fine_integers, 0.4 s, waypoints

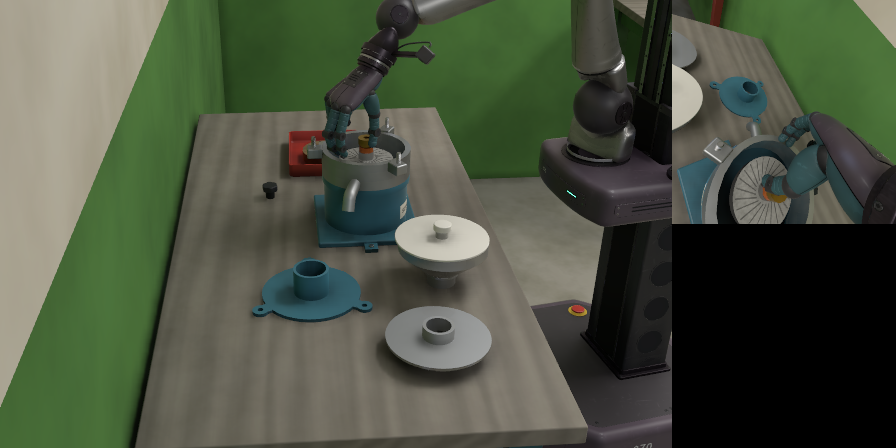R 607 85 174, 0 0 -100, 90 43 0, 54, tips 22 9 124, 23 78 125, 7 78 125, -10 40 66, -21 39 59. Base. Camera 997 1454 784, -22 -85 -48, -97 25 0
60703,8504,17448,-16805,-26518,51,5353,2175,939,12444,2316,7791,12511,653,7794,12528,-995,4031,6625,-2118,3884,5946,0,0,0

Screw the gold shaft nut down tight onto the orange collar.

61752,6490,17453,-16798,-26542,47,4163,1142,2148,12347,2314,7730,12477,656,7788,12532,-1005,4028,6577,-2087,3877,5952,7,11,4
